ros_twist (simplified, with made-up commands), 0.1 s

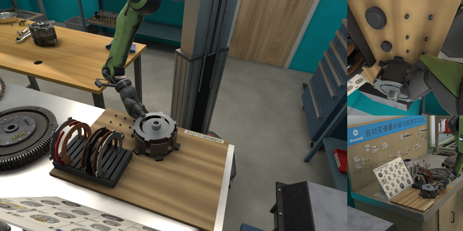R 85 -461 90, 99 5 14, 13 12 -98, 0, tips 15 41 123, 17 54 124, 6 44 68, -10 40 60. Base. Camera 594 -754 617, -57 49 -66, 60 80 7

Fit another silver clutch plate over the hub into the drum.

twist: {linear: {x: 0.021, y: -0.003, z: 0.001}, angular: {x: 0.00, y: 0.00, z: 0.00}}
gripper: {position: 0.000}
thumb: {thumb_x: 0.000, thumb_y: 0.000, thumb_z: 0.000}
index: {index_x: 0.000, index_y: 0.000, index_z: 0.000}
middle: {middle_x: 0.000, middle_y: 0.000, middle_z: 0.000}
ring: {ring_x: 0.000, ring_y: 0.000, ring_z: 0.000}
cmd_vel: {linear: {x: 0.000, y: 0.000}, angular: {z: 0.00}}
